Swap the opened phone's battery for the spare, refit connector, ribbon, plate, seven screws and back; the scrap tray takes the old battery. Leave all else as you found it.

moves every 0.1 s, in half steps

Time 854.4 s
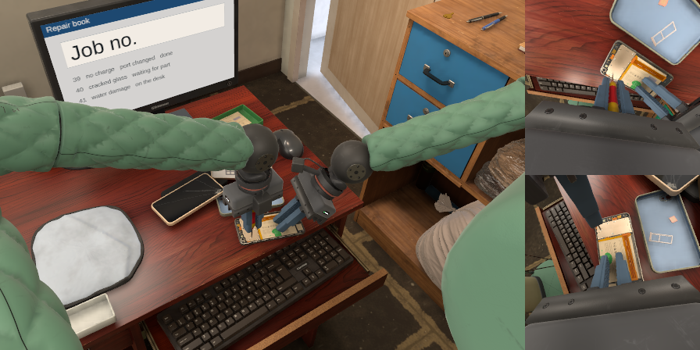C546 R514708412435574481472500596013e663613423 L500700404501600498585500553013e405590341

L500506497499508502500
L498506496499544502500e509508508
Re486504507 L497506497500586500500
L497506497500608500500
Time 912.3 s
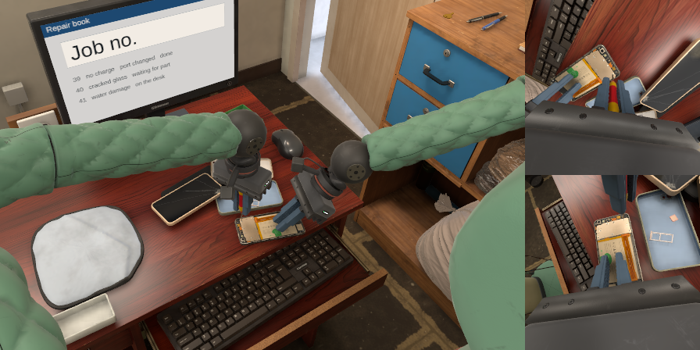C546 R514708412435574482473500596013e663613423 L494700415500600501414500550013e401606338

L500504497500616500500e506498505
L498504496500612500500
L498506496500612500500e508498509
L498504496500614500500
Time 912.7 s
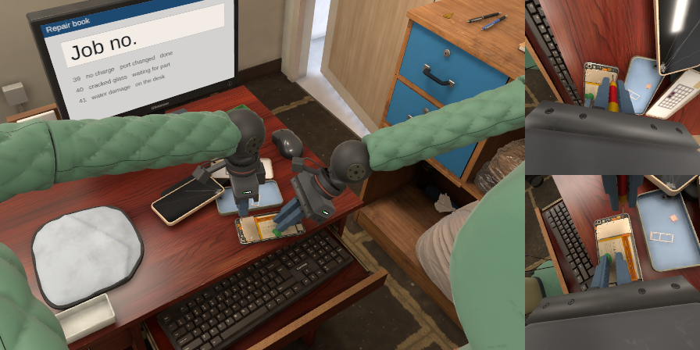C546 R514708412435574482473500596013e663613423 L494700415502600500489500599013e402604338

L498504496500616500500e508502507
L498504496500614500500
L498504496500614500500e508498509
L498504496500612500500
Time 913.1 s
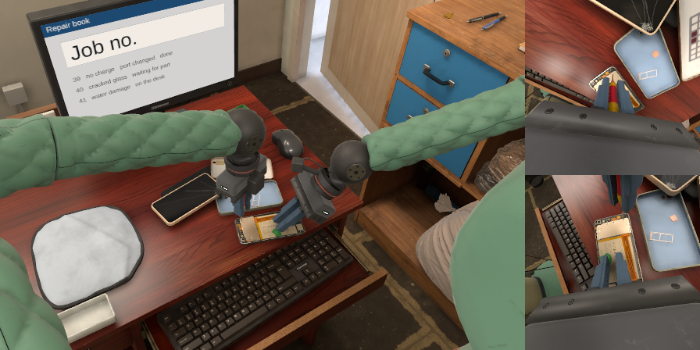C546 R514708412435574482473500596013e663613423 L494700415501600499557500582013e402602339

L497504497500614500500e509502508
L497504497500612500500
L497504497500612500500e509498511
L497504497502606501500
